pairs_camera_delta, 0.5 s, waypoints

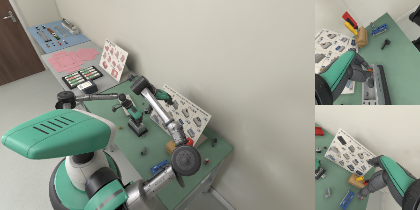R 4 7 883, 1 72 70, 77 -45 46, 96, tips 15 -12 123, 21 106 124, 4 106 125, -13 107 122, -28 104 102. L -141 135 1215, 7 75 66, -82 -33 46, 0, tips 15 -38 124, 16 -57 126, 7 -44 65, -10 -41 59, -21 -41 53. Base. Camera 1036, -1 -72 -70

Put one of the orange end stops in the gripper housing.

R: position x=+0 y=+0 z=+0 | L: position x=+0 y=+2 z=+3 thumb thumb_x=+1 thumb_y=-6 thumb_z=-2 index index_x=+1 index_y=+7 index_z=-2 middle middle_x=+0 middle_y=+0 middle_z=+0 ring ring_x=+0 ring_y=+0 ring_z=+0 little little_x=+0 little_y=+0 little_z=+0 | base forward=+0 left=+0 turn_left=+0.0
